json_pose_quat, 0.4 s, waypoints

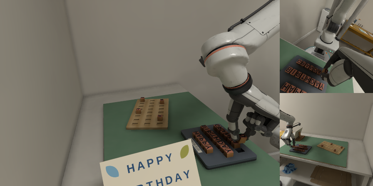R 469 32 80, 7 -17 -98, -98 14 -10, 3, tips 23 49 176, 23 83 178, 9 64 89, -14 60 80, -31 59 72. Base. Camera 890 456 431, -25 -91 -34, -95 30 -9
{"arm": {"position": [0.469, 0.032, 0.080], "rotation": [0.030, 0.648, -0.756, 0.089], "gripper": 0.003, "thumb": [0.023, 0.049, 0.176], "index": [0.023, 0.083, 0.178], "middle": [0.009, 0.064, 0.089], "ring": [-0.014, 0.060, 0.080], "little": [-0.031, 0.059, 0.072]}, "base": [0.000, 0.000, 0.000]}

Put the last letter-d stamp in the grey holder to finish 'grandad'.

{"arm": {"position": [0.456, 0.030, 0.076], "rotation": [0.006, 0.658, -0.753, -0.002], "gripper": 0.000, "thumb": [0.024, 0.066, 0.170], "index": [0.025, 0.067, 0.172], "middle": [0.009, 0.063, 0.089], "ring": [-0.015, 0.060, 0.080]}}
